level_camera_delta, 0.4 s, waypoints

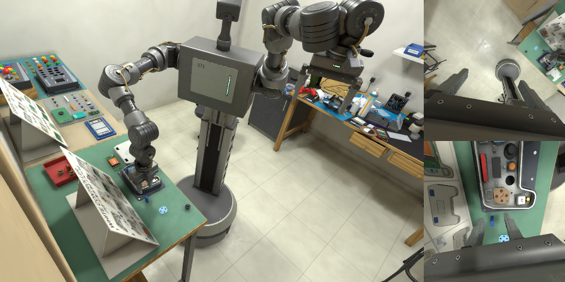R -179 847 683, 0 100 0, 64 0 77, 41. L 319 297 566, 0 100 0, -93 0 37, 110. Camera 914, 8 63 77, 99 -12 0

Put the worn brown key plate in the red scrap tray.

R479493547501465500500 L499500500500500500500
